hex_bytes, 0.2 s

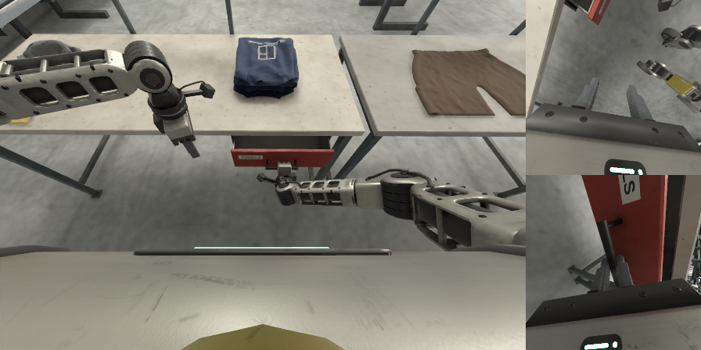R 77 635 368, 1 61 79, 0 -79 61, 14. L -191 385 296, 0 100 0, 35 0 -94, 50. Base. Head 0 62. Camera 1336, 0 88 47, 100 0 0

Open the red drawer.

80078F770800800800FF68008008008008008008AC800800800800800
